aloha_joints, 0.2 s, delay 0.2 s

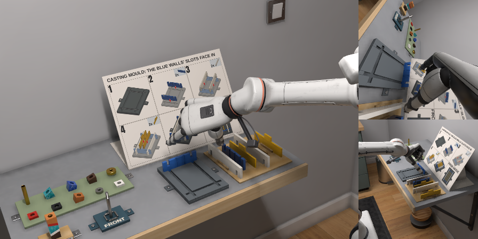R joints -18 -15 122 26 24 -90, 585 182 96, 60 -14 -79, 40 91 14, 92, tips 21 -13 176, 21 140 179, 9 62 105, -14 57 93, -30 55 84. Torso joints 311. Camera -462 752 803, 79 -40 -47, -48 -87 -8
[-0.309, -0.265, 2.126, 0.454, 0.413, -1.572, 0.68, 0.021, -0.013, 0.176, 0.021, 0.140, 0.179, 0.009, 0.062, 0.105, -0.014, 0.057, 0.093, -0.030, 0.055, 0.084, 0.311]

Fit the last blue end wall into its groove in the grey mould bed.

[-0.314, -0.293, 2.116, 0.033, 0.448, -0.909, 0.68, 0.021, -0.013, 0.177, 0.021, 0.145, 0.177, 0.009, 0.062, 0.105, -0.014, 0.057, 0.093, -0.030, 0.055, 0.084, 0.311]
